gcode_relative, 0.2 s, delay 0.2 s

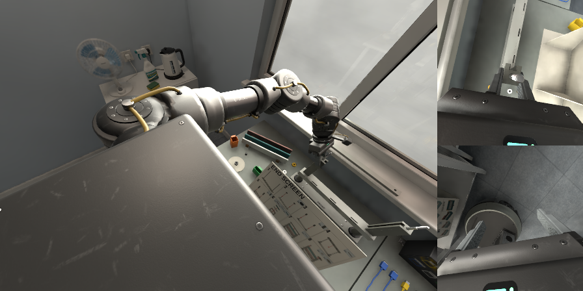R 60 -402 654, 0 0 -100, -71 -71 1, 110. L 667 40 990, 0 -50 -87, -100 1 0, 28. Base. Head 55 57. Camera 91 57 1608, 32 45 -83, 82 -58 0

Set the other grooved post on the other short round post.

T2 G91 G1 X0.0 Y0.0 Z0.0 A0.0 B0.0 C0.0 S0.0
